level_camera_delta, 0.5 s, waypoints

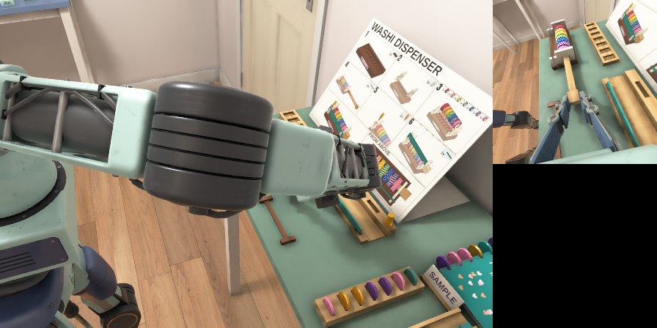R 105 629 617, -22 76 61, 94 0 34, 23. Base. Camera 672, 0 67 74, 100 0 0

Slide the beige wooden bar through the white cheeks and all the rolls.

R480499555501500500477 B500500500
